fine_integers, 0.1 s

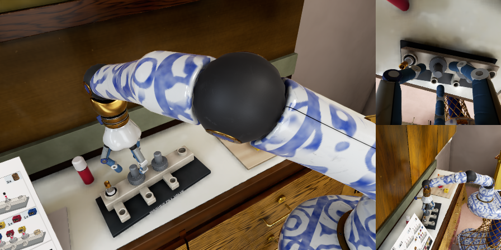R 615 142 104, 1 0 -100, -57 -82 0, 55, tips 0 -37 146, 33 13 146, -28 22 147. Base. Camera 198 358 562, 53 -58 -62, -78 -61 -9
61492,14159,10423,-29974,9372,-90,5531,0,-3674,14614,3269,1317,14639,-2753,2158,14653,0,0,0

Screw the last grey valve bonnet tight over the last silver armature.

60830,12354,13196,-30134,8848,-89,5199,0,-3532,14662,2669,1518,14639,-2753,1558,14653,-7,4,-2
